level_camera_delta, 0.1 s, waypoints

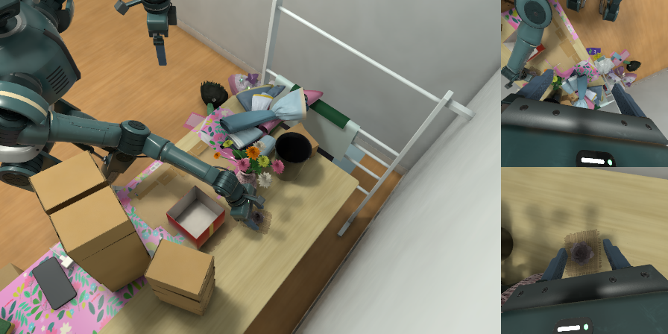R 112 1147 494, 52 84 -12, -22 0 -97, 68. L -183 733 812, 0 100 0, -9 0 100, 110. Camera 1197, 7 86 51, 100 -8 0

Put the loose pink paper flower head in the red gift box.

R500523510499499497500 L500499500
